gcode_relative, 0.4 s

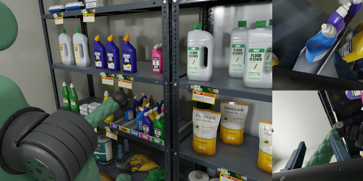R 724 -27 -1, 1 0 100, 100 -5 -1, 55. L 997 70 96, 76 16 -63, 21 -98 0, 72. Base. Camera -236 -583 642, 86 41 -29, 41 -91 -6

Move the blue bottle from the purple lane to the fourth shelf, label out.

T2 G91 G1 X31.8 Y6.0 Z-3.1 A0.9 B-2.4 C0.1 S72.0
